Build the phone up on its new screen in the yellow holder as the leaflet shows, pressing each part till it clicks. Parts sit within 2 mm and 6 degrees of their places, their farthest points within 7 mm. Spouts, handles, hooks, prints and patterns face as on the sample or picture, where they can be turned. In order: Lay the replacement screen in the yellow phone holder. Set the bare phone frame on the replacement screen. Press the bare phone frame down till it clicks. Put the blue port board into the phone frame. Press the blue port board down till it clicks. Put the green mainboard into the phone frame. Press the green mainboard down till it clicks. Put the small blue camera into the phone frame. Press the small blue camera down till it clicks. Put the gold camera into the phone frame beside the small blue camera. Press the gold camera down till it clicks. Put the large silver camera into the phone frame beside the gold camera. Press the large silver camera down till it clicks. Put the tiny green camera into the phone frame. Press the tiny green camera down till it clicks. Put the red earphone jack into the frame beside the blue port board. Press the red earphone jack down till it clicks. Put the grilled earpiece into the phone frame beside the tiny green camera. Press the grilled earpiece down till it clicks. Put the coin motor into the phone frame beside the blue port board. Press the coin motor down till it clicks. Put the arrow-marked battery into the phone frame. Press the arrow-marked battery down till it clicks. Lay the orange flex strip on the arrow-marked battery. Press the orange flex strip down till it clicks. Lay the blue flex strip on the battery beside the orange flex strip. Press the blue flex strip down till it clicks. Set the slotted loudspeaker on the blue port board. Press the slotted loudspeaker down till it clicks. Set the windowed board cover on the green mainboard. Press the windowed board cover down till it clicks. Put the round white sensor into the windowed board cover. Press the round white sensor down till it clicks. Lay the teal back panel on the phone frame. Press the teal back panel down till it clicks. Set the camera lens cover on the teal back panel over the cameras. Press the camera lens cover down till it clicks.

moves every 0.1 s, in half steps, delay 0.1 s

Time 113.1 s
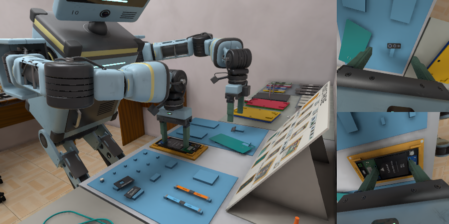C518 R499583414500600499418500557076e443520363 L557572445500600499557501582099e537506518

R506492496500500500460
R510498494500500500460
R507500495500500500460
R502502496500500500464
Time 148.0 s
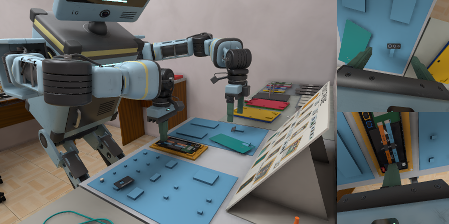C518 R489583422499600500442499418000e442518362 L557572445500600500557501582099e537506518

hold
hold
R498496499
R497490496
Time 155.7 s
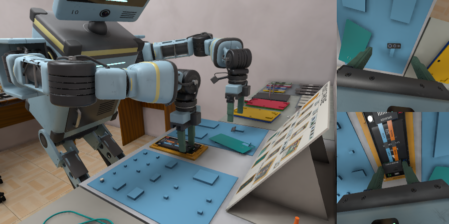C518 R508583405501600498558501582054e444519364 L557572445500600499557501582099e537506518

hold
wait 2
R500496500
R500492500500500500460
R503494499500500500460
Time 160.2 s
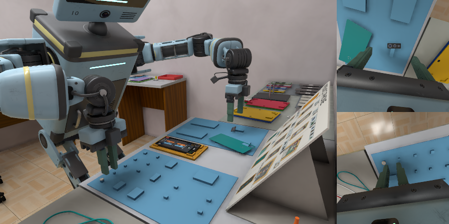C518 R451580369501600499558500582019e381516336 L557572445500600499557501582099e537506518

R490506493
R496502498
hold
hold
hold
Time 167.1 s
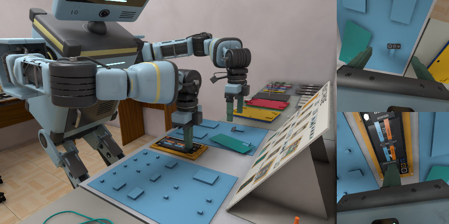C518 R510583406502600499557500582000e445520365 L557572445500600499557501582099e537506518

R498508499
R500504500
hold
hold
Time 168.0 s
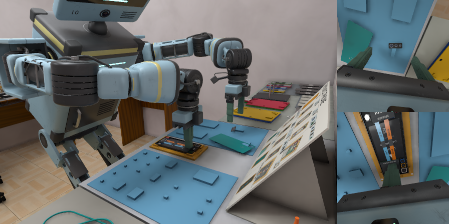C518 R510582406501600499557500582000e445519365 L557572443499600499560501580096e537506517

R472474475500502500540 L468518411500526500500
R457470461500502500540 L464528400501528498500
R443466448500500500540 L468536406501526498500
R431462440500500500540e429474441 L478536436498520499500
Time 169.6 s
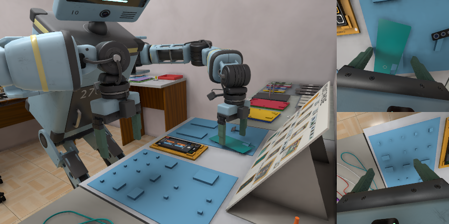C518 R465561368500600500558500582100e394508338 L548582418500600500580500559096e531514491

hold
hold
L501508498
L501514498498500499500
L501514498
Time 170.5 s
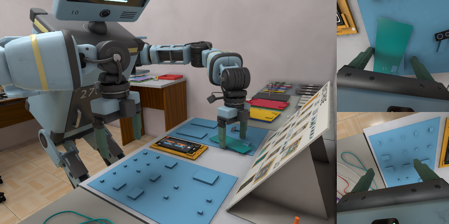C518 R465561368500600500558500582100e394508338 L548585417500600499580500559096e531515491

L500500500500500500468
L500500500
hold
hold
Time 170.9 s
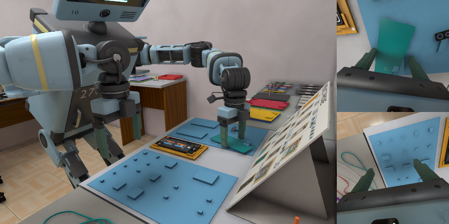C518 R465561368500600500558500582100e394508338 L548585417500600499580500559073e531515491

hold
hold
L500500500500500500496
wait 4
L500490500
L497480501
L480478499500496500500
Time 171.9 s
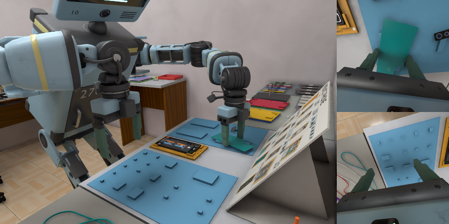C518 R465561368500600500558500582100e394508338 L548583417500600499580500559067e531514491

L461484499500490500500
L440488495500488500500
L422490495499486502500e500480500
L407494495501482503500
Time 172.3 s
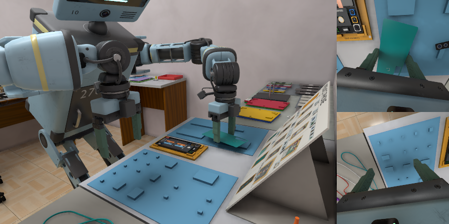C518 R465561368500600500558500582100e394508338 L538580417500600499576500565067e532512492

L400494496502480501500
L396498494500482500500
L398500495500482500500
L407504495500482500500
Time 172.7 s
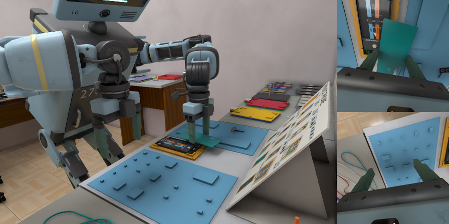C518 R465561368500600500558500582100e394508338 L513579415500600499565500576067e530508489

L422506495500484500500
L446510496501488503500
L470512498501492503500
L487508500
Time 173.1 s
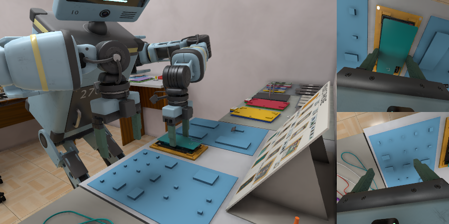C518 R465561368500600500558500582100e394508338 L501581415500600500557500582067e528509484

hold
hold
L503504499
L503506499498500499500
L500506500
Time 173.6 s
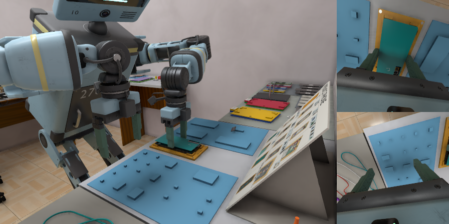C518 R465561368500600500558500582100e394508338 L501582415500600500557500582067e528509484

L500504500
hold
L500502500500500500510
L500500500500500500505
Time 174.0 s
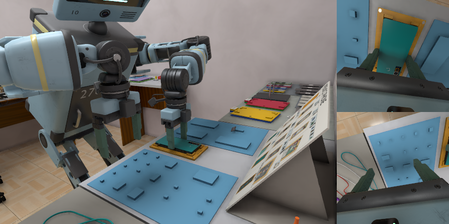C518 R465561368500600500558500582100e394508338 L501583415500600499557501582067e528510484

hold
hold
hold
hold
L500496500e497490496
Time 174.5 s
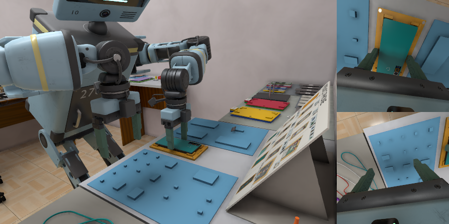C518 R465561368500600500558500582100e394508338 L501583415500600499557501582072e528510484

L500492500500500500460
L500492500500500500460
L501498503500500500460
L502500501500500500460
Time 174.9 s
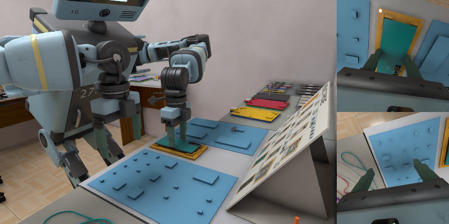C518 R465561368500600500558500582100e394508338 L501581415500600499557501582044e528508485

L500500500500500500460
L498500499500500500470
hold
hold
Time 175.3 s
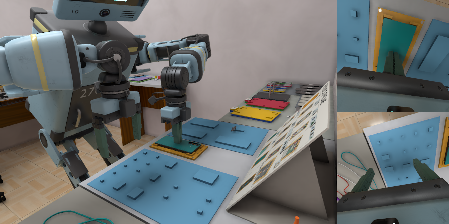C518 R465561368500600500558500582100e394508338 L501582415500600499557501582000e528508485

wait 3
L500502500
hold
L500504500
L500506500
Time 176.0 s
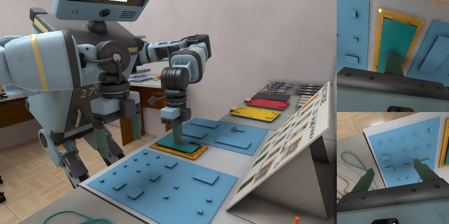C518 R465561368500600500558500582100e394508338 L501582415500600499557501582000e528508484

L500506500
hold
hold
L501514503
L500524504
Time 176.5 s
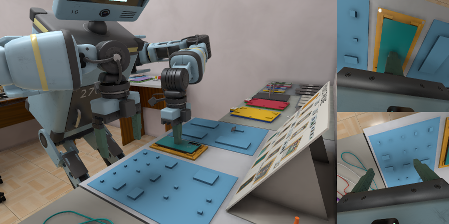C518 R465561368500600500558500582100e394508338 L501583415500600499557501582000e528509484

L499532506
L498540508502500501500
L498542508
L498538508
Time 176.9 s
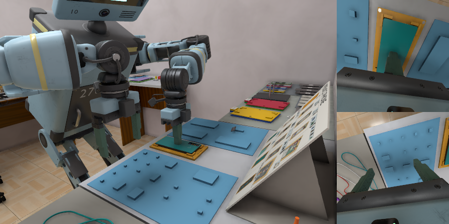C518 R464561368500600500558500582100e394508338 L501583415500600498557502582000e528509485

L500522504
L499508502
L500504500
hold
hold
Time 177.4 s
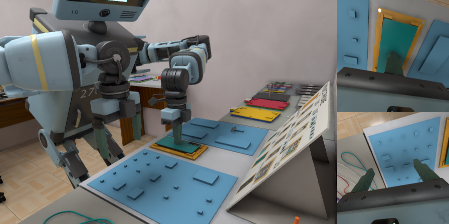C518 R465561368500600500558500582100e394508338 L501583415500600499557501582000e528509485

hold
L500496500
L503488504
L519484511497498496500
L539486521495496493540
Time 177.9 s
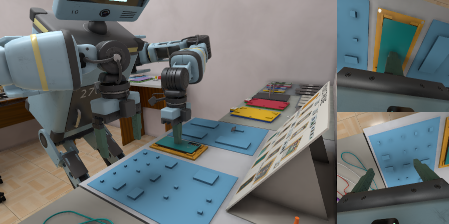C518 R465561368500600500558500582100e394508338 L501581415500600499557501582000e528508486

L559490533493492488540
L577492542490492484540
L587496549489492481531e523482571
L596498554489490481500e520484577
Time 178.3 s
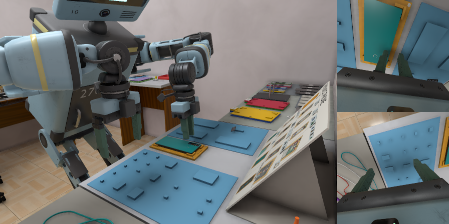C518 R465561368500600500558500582100e394508338 L515579423510599493553501585040e533504499

L598498555489488481500e517488579
L600500555490488480500
L597504556490490480500
L595506555492490480500
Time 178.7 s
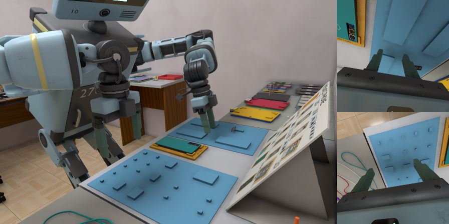C518 R465561368500600500558500582100e394508338 L534579433524596487546501589050e536503512

L586506547492490480500
L576510541494492481500
L550512529495494487500
L530512517497496492500
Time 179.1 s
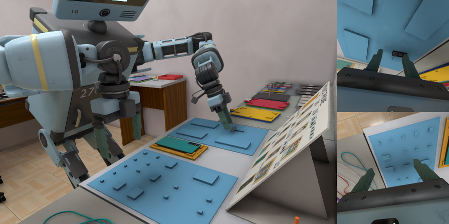C518 R465561368500600500558500582100e394508338 L553580444538591483540500592050e537505525

L513506506
hold
hold
hold
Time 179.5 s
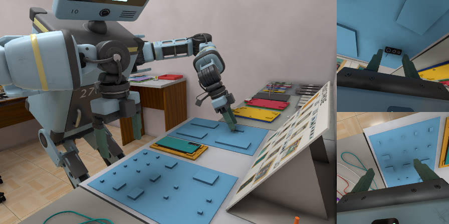C518 R465561368500600500558500582100e394508338 L557582446542589483538500592050e537506528

L503506499501500503500
L506512496502498505500
L506514496
L504512497
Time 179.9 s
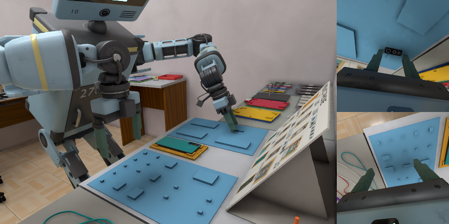C518 R465561368500600500558500582100e394508338 L558584446540590484537500593050e537507527

hold
hold
hold
L500500500500500500488
hold
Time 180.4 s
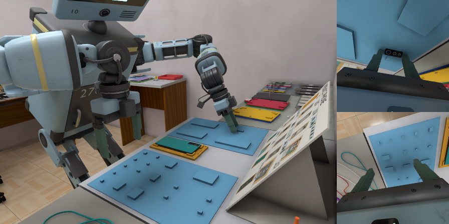C518 R465561368500600500558500582100e394508338 L558584446540590484537500593050e537508526

hold
hold
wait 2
L500490500
L498482499500498500500
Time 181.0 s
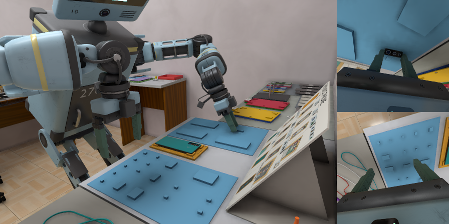C518 R465561368500600500558500582100e394508338 L558584446540590484537500593042e537507526

L485480490501488503500e499480479
L470484479503474508500e499482457
L457486466505460513500
L443490457503448517500
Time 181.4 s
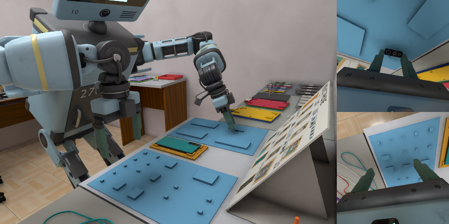C518 R465561368500600500558500582100e394508338 L552580441537593492520500598042e537504518

L432496449502442519500
L427496444498438521500
L425496443496434522500
L424498445492434521500
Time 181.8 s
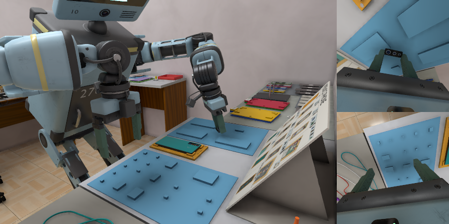C518 R465561368500600500558500582100e394508338 L539579431524597505480500598042e535506505

L423500444490434520500e483510445
L427502444489436517500
L432504449488440516500
L441510458487448514500
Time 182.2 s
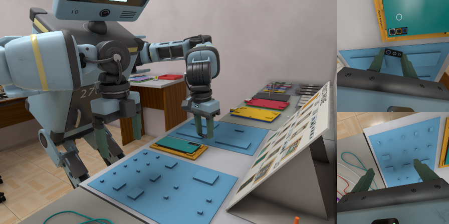C518 R465561368500600500558500582100e394508338 L523579419507600505436500577042e531509492

L461510470489460508500
L479510483493474505500
L490506493496488503500
L498502499
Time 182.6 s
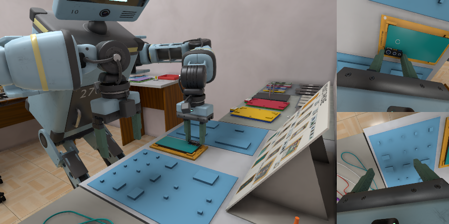C518 R465561368500600500558500582100e394508338 L515581414500600500418500558042e529512488

L500500500500500500500
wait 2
L502502501501500498500
L502506501504498497500
L502506501
L500506500
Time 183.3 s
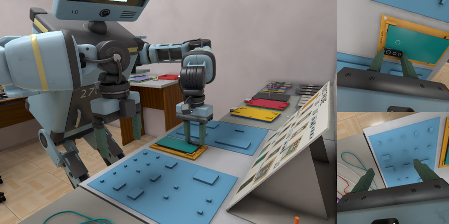C518 R465561368500600500558500582100e394508338 L515582414501600501418500557042e529512487

hold
L500502500500500500510
L500500500500500500504
hold
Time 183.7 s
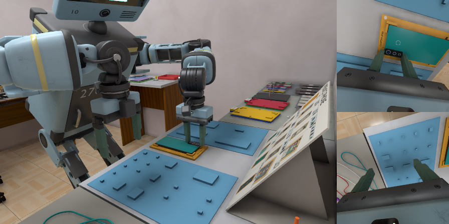C518 R465561368500600500558500582100e394508338 L515583414501600501417500556052e529513487

hold
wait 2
L500494500
L500490500500500500460
L497492496500500500460
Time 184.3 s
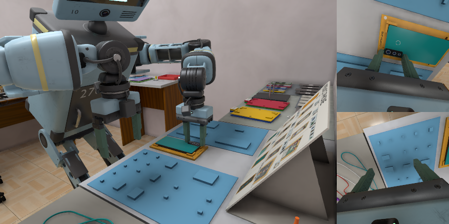C518 R465561368500600500558500582100e394508338 L515582414501600501417500556046e529512487

L494496490500500500460
L495500491
L499502497
L500506500
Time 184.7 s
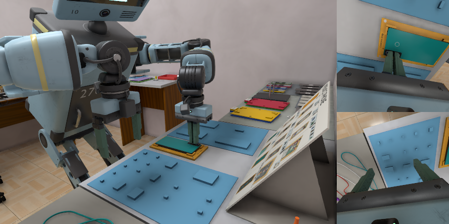C518 R465561368500600500558500582100e394508338 L514581412501600501417500556000e528512486

L500508500
L500506500
hold
hold
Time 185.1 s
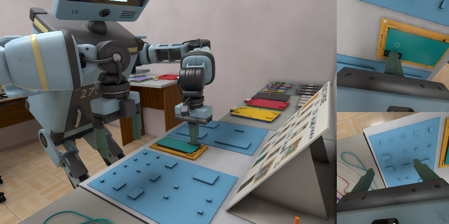C518 R465561368500600500558500582100e394508338 L514582413501600501417500556000e528513486

hold
L499510502
L498520504
L499532506
L498540508
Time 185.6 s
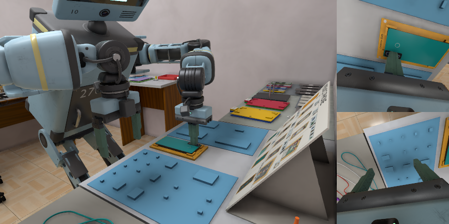C518 R465561368500600500558500582100e394508338 L514582413502600500417501556000e529513486

L498542508
L498538508
L498522504
L499506502
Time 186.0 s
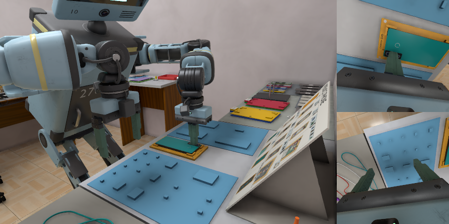C518 R465561368500600500558500582100e394508338 L514582413502600500417501556000e529513486

L499502502
hold
hold
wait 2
L500496500
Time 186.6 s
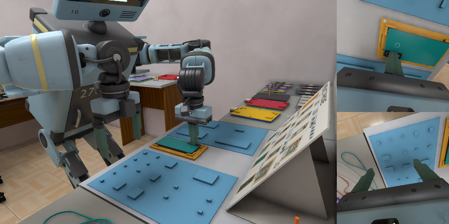C518 R465561368500600500558500582100e394508338 L514582413501600501417500556000e529513486

L500488500
L500478504e502478505
L504474511500500500540e505478512
L506466521500500500540
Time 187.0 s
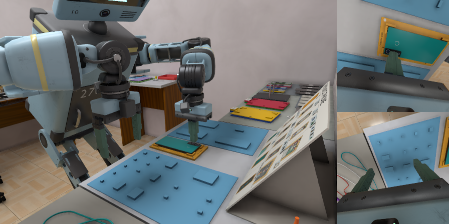C518 R465561368500600500558500582100e394508338 L515578414501600501417500556004e529510487

L507462528500500500540
L507456532500500500540
L506454538500500500540
L507454541500500500540
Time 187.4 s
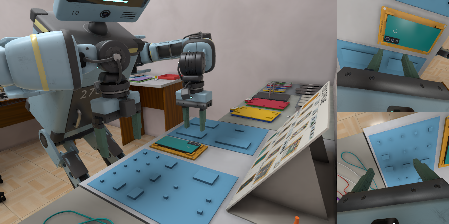C518 R465561368500600500558500582100e394508338 L516569421501600501417501557062e532505495

L508456542502500501538
L508462539
L507470535
L506484525500500500500
